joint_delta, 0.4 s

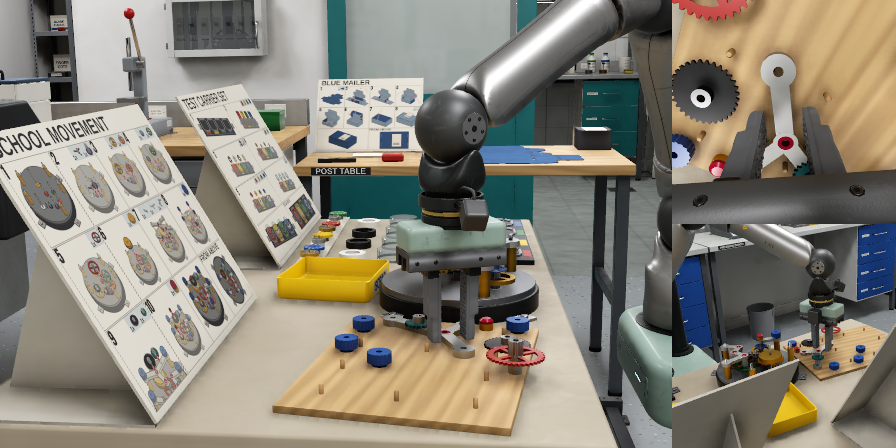R joints -61 28 -18 92 9 61 -70, 404 399 26, 0 0 -100, 94 34 0, 27. Torso joints 385. Base. Camera 410 1383 337, 12 -97 -19, -99 -12 -2

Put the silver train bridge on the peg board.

R492448470501492552511500
